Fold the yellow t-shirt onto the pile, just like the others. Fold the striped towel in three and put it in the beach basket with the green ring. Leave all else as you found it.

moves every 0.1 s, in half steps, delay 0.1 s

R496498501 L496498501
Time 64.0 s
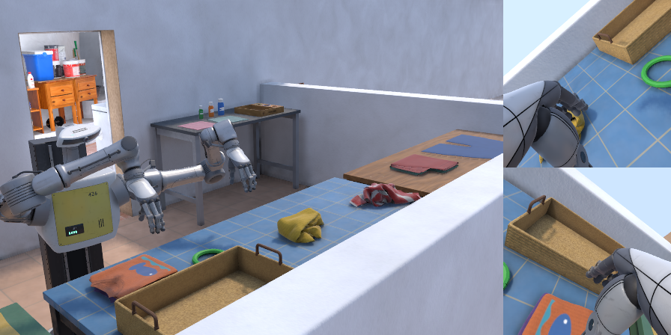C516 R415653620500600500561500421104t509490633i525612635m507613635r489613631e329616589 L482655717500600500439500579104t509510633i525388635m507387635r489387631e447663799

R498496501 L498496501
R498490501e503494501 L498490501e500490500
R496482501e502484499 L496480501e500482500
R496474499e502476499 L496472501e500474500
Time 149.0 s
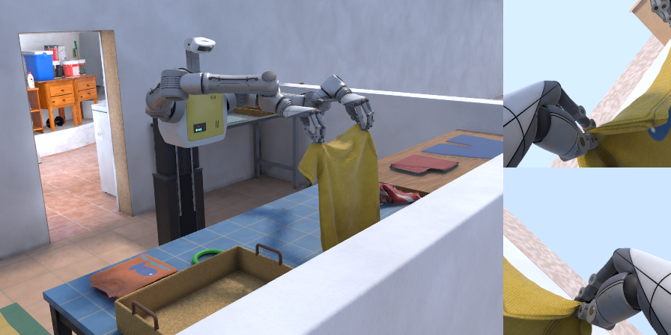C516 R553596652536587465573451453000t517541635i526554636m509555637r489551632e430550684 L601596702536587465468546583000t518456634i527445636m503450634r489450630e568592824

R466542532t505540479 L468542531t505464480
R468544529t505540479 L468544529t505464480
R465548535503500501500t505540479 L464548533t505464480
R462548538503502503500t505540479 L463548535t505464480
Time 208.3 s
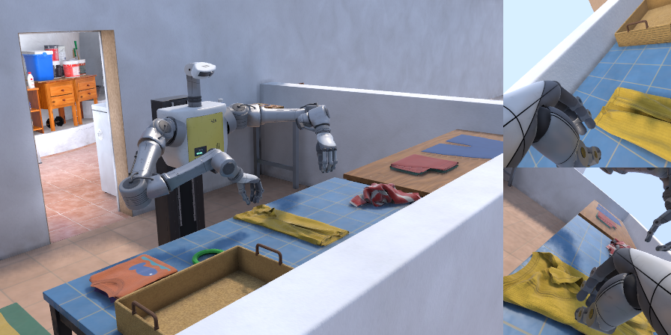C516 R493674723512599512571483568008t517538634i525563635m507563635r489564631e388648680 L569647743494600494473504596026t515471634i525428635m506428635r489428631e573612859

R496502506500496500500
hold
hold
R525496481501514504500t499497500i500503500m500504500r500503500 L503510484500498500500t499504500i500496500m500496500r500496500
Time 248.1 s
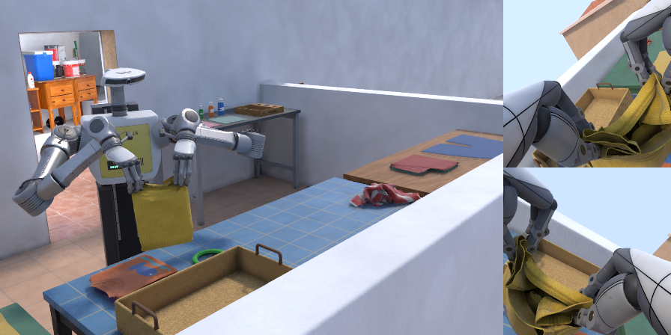C516 R405625624522597491561479424001t516534635i525550634m507552635r489551631e310638645 L436625636491597477486522597002t515468635i523451634m506450635r488448631e495617732

R542498533500494500500t502522493 L536498539502494499500t502478493 B506494483
R545498536499492498500t502522493 L541496543500492500500t502478493 B507493481
R546498540499492498500t502522493 L547498548500492500500t502478493 B508492479
R551496540500492500500t502522493 L548496550499492498500t502478493 B508492478
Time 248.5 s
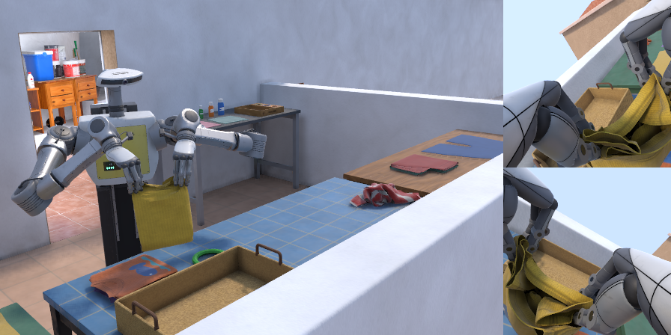C516 R405625624522597491561479424001t516534635i525550634m507552635r489551631e309637644 L436625637491597477485521597002t515468635i523451634m506450635r488448631e497617730

R553498540500490500500t502522493 L548498550501492497500t502478493 B508492477
R554498543500490500500t502522493 L551498553502490499500t502478493 B509491477
R555498545499490498500t502522493 L551498553502490499500t503476492i499508496m500505497 B509491477
R554500543499490498500t502522493 L548498552500492500500t502478493i499507497m500504498e525482572 B509491477
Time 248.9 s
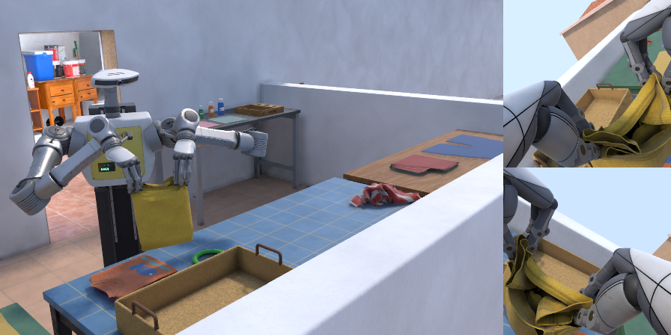C516 R405625624522597491561479424001t516534635i525550634m507552635r489551631e308636642 L436625636491597477486522597002t515468635i523451634m506450635r488448631e498615730

R553498542500492500500t502522493 L548498552500492500500t502478493e525478578 B508492477
R551496540500492500500t502522493 L548498552502492499500t502479493 B508492478
R548496539501492497500t502522493 L545498548502492499500t502479494 B508492479
R545496536501492497500t502522493 L542496545500492500500t502479493 B508492480
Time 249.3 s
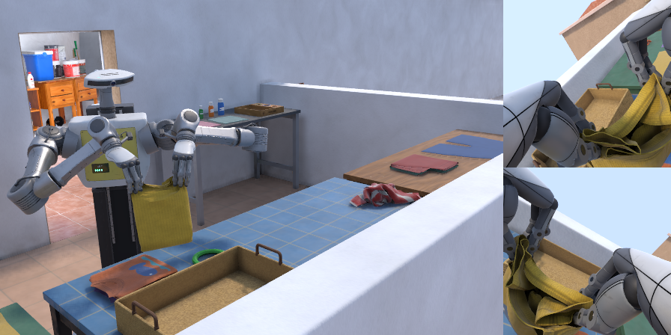C516 R405625624522597491561479424001t516534635i525550634m507552635r489551631e307635642 L436625636491597477486522597002t515468635i525451634m507449635r488448631e499610732

R540500531500492500500t502522493 L538498540500492500500t502479493 B507493482
R535498531500494500500t502522493 L533498536502494499500t502479493 B506494484
R532496527500494500500t502522493 L529496532502494499500t502479493 B505495486
R526498523t502522493 L524498528t502479493 B504496488
